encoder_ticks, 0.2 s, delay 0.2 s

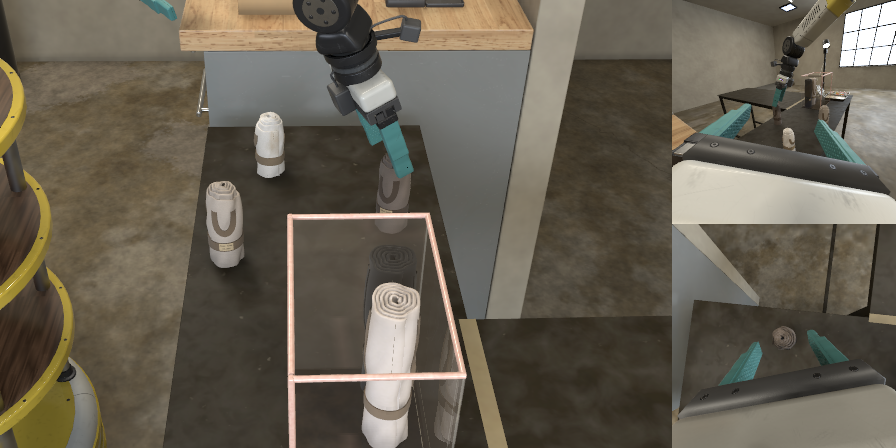R joints -19 59 -33 68 38 43 140, 828 -99 136, 34 13 -93, 33 -94 -1, 80. L joints 47 38 6 123 80 78 -3, 547 221 238, 59 -81 -7, -78 -55 -29, 110. Camera 694 -1105 770, 5 80 -60, 100 -5 2
1829,2717,1671,2818,2478,2534,3638,80,2588,2483,2117,3450,2953,2931,2009,110

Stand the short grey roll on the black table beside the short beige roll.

1846,2787,1684,2769,2491,2506,3646,80,2588,2483,2117,3451,2953,2932,2009,110
